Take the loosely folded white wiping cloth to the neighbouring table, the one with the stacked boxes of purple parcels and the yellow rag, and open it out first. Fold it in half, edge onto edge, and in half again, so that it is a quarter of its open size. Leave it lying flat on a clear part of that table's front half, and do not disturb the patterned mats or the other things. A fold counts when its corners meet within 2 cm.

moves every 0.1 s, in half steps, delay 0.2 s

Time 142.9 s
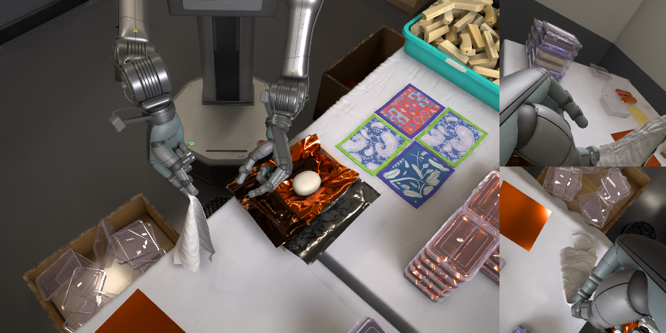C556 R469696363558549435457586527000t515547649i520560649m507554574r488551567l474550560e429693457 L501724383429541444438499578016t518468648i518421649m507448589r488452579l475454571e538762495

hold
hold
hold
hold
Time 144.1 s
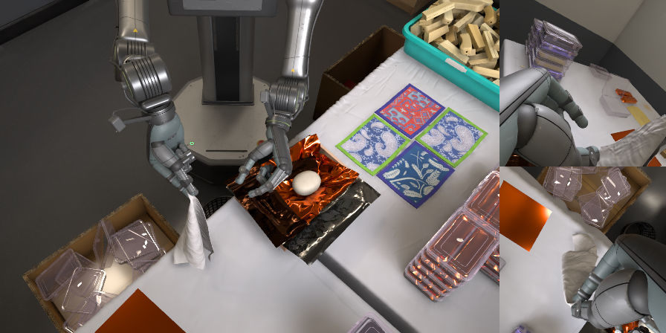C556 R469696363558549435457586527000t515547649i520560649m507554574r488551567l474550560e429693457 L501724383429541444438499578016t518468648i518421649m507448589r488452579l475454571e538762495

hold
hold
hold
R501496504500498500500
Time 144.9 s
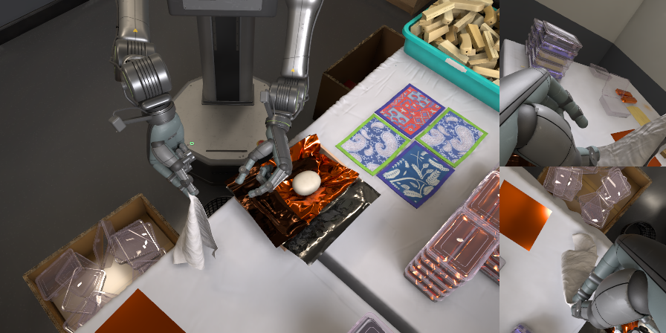C556 R469695363559549436456586525000t515547649i520560649m507554574r488551567l474550560e429693457 L501724383429541444438499578016t518468648i518421649m507448589r488452579l475454571e538762495

R505456509468470519500 L511496509496502506500
R505456509468470519500 L511498509
R505456509468470519500 L511498509497502505500
R503456509468470517500 L512498511497502505500
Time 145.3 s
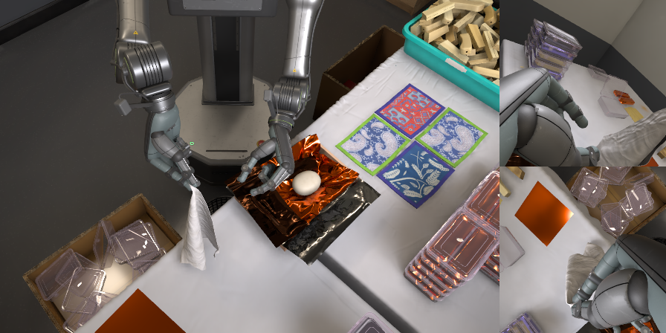C556 R470689364564545438446584505000t515547649i520560649m507554574r488551567l474550560e429696457 L503724384427539444439500579016t518468648i518421649m507448589r488452579l475454571e540764496

R503458509466470518500 L511498509497502505500
R503460508466470518500 L511498509495502504500
R504460507466472518500 L510498509495502504500
R503462508465472516500 L510498509
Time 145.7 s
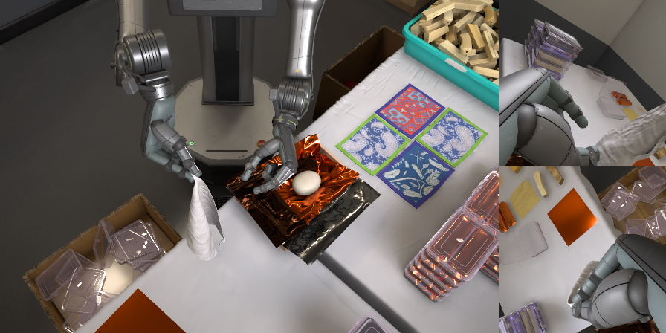C556 R471682365570541442439576480000t515547649i520560649m507554574r488551567l474550560e428699458 L505724386426536444439499580016t518468648i518421649m507448589r488452579l475454571e542765498

R503464508465472516500 L510498509497500505500
R503464508463472517500 L510498509497500505500
R504464507463472517500 L509498508497502505500
R504466507463472515500 L509498508497502503500
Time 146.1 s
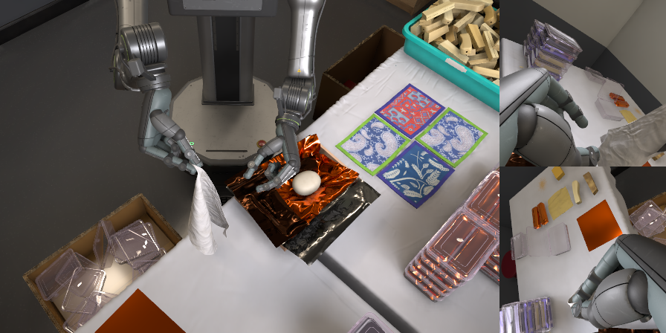C556 R472675366576537447437562454000t514547649i520560649m507554574r488551567l474550560e425703459 L506724387424533443440500580016t518468648i518421649m507448589r488452579l475454571e545767500

R504466507463472515500 L509498508497502503500
R504466507463474515500 L510498509497500503500
R504466507463476515500 L510498509495500504500
R504466507462476513500 L510498509496500506500
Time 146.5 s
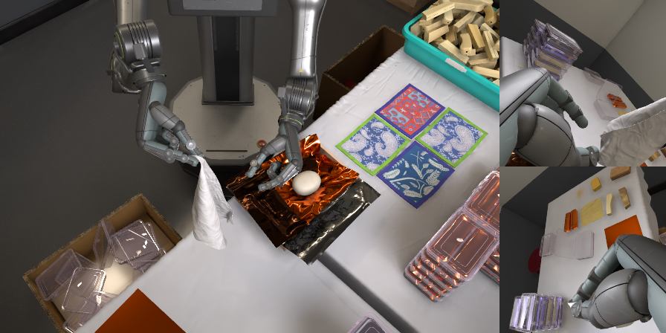C556 R473670367580534451440547435000t514548649i520560649m507554574r488551567l474550560e423706459 L508724388423531444441500580016t518468648i518421649m507448589r488452579l475454571e547767501

R504466507460476513500 L510498509
R503468508462478513500 L510498509497500503500
R503470508461480511500 L509498508497500503500
R503470509461480511500 L509498508497500503500
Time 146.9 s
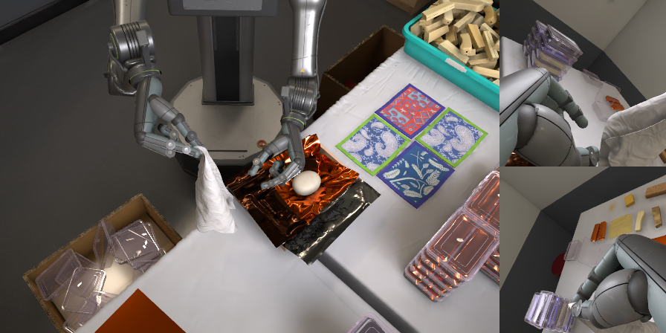C556 R474664368585531457449525418000t514548649i520560649m507554574r488551567l474550560e420711460 L509724389423527443441500581016t518468648i518421649m507448589r488452579l475454571e549769503

R505474509463482510500 L509498508497502503500
R504476507463482510500 L509498508497502503500
R504476507463484508500 L509498508497500503500
R504476507465486508500 L509498508497500503500
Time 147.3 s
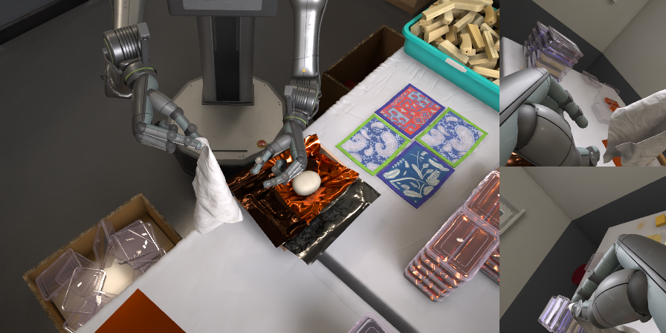C556 R475660369587528459456506410000t514548649i520560649m507554574r488551567l474550560e417713461 L511724390422525443441500581016t518468648i518421649m507448589r488452579l475454571e550770504

R503476508465488508500 L507496508497500503500
R503478509467488507500 L507496508497500503500
R503484508476492504500
R502490506
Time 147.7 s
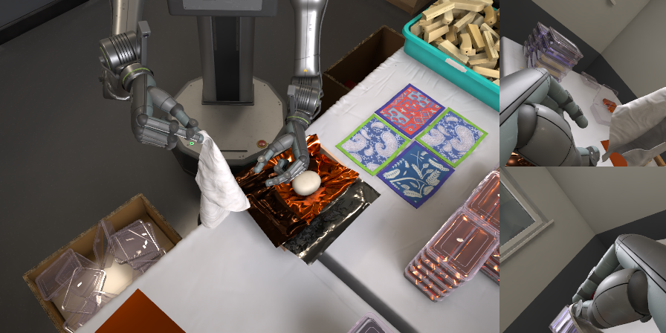C556 R476657370589525462464486408000t513548649i520560649m507554574r488551567l474550560e415716462 L512724391421523443441500581016t518468648i518421649m507448589r488452579l475454571e552770505

hold
hold
hold
hold
